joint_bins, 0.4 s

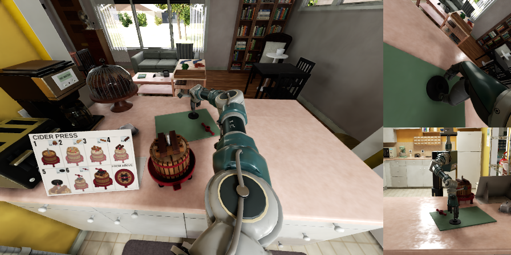R joints 82 75 -106 41 85 -40 34, 468 -773 62, -1 0 -100, 53 -85 0, 43, tips 15 17 124, 23 76 126, 7 76 125, -10 41 66, -21 39 59. Torso joints 773. Base. Head -61 41. Camera 93 -81 595, 37 -65 -67, -87 -49 0

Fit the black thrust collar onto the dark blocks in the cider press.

111 121 130 117 141 139 124 87 128 132 128 128 123 127 128 124 128 128 128 128 128 128 128 128 128 128 128 128 128
